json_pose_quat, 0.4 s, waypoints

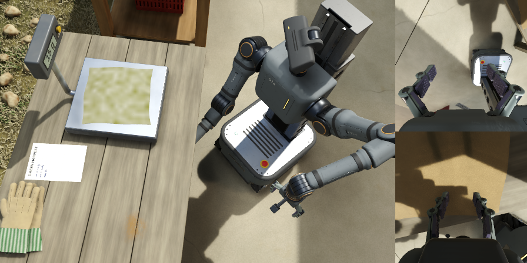R 568 -189 270, 11 -21 -97, -87 -49 1, 55. L 401 338 754, 0 0 -100, 0 -100 0, 106. Camera 903 357 2098, -29 -30 -91, -78 63 4
{"right": {"position": [0.568, -0.189, 0.270], "rotation": [0.064, 0.856, -0.503, 0.101], "gripper": 0.055}, "left": {"position": [0.401, 0.338, 0.754], "rotation": [0.001, 1.000, 0.000, -0.001], "gripper": 0.106}}

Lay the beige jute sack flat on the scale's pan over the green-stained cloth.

{"right": {"position": [0.526, -0.287, 0.264], "rotation": [0.027, 0.874, -0.482, 0.047]}, "left": {"rotation": [0.000, 1.000, 0.000, 0.000]}}
